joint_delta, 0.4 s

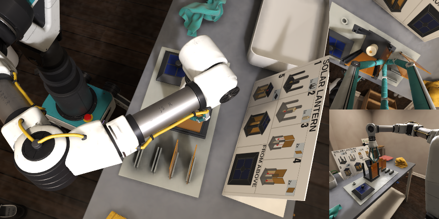R joints 110 31 -98 86 -79 91 -43, 572 -72 157, 1 -3 -100, 13 -99 3, 0, tips 0 -7 199, 4 3 198, -4 3 199. Torso joints 277. Camera 644 -431 1027, -15 36 -92, 91 40 1

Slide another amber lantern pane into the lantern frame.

R522507512496516523527504t500496500i501501500m499501500
